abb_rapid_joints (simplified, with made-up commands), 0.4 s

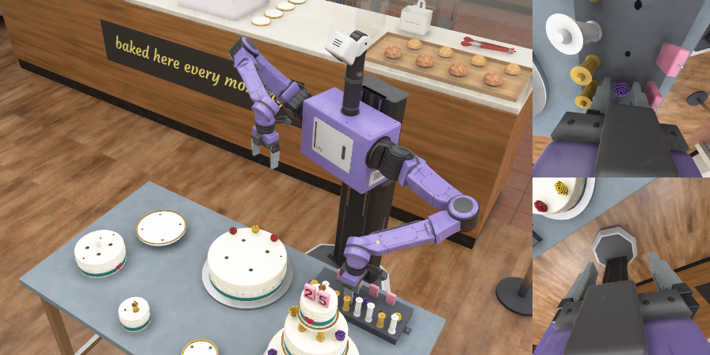R joints 150 44 58 130 -22 -93 97, 335 -129 1006, 0 0 -100, 0 -100 0, 94. L joints 103 90 58 122 -74 -88 -14, 383 383 765, 0 0 -100, -96 -29 0, 38. Torso joints 664. Base. Camera 1371 1135 2202, -50 -61 -62, -78 63 1
T_ROB_R: MoveAbsJ [150.1,44.4,57.9,130.2,-21.9,-93.0,96.9], v10, fine, tool0;
T_ROB_R: g_MoveTo 94.0;
T_ROB_L: MoveAbsJ [102.9,89.6,58.3,121.9,-74.2,-88.2,-13.5], v10, fine, tool0;
T_ROB_L: g_MoveTo 37.7;
Set_torso [663.7];
Set_base [0.0,0.0,0.0];

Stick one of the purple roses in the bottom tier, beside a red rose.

T_ROB_L: MoveAbsJ [103.0,89.6,58.4,121.8,-74.0,-88.4,-13.5], v10, fine, tool0;
T_ROB_L: g_MoveTo 0.0;
Set_base [-0.1,0.0,0.0];
